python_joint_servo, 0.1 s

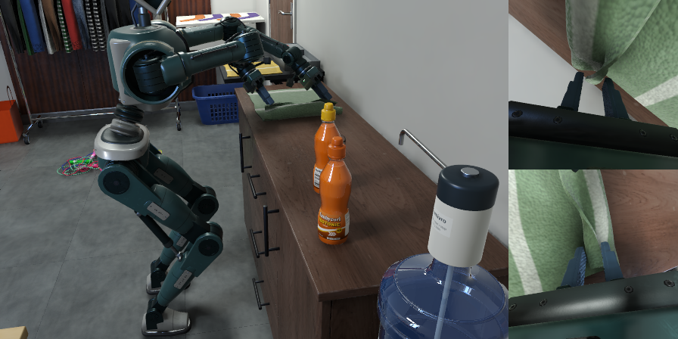R joints 98 -16 -107 83 -107 104 87, 439 65 857, 50 -45 -74, 1 -85 53, 24. L joints 96 28 -111 76 88 -29 64, 662 76 852, 55 -43 -71, -1 85 -53, 29. Torso joints 289. Base. Camera 165 -1515 1374, 11 89 -44, 99 -15 -4
right.servo_j([1.717, -0.273, -1.875, 1.440, -1.863, 1.814, 1.520])
right.gripper.move(0.024)
left.servo_j([1.669, 0.492, -1.946, 1.333, 1.541, -0.506, 1.117])
left.gripper.move(0.029)
torso.move(0.289)
base.move(0.000, 0.000, 0.000)

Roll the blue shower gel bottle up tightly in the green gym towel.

right.servo_j([1.761, -0.207, -1.801, 1.517, -1.851, 1.796, 1.540])
left.servo_j([1.687, 0.553, -1.871, 1.341, 1.699, -0.609, 1.031])
left.gripper.move(0.069)
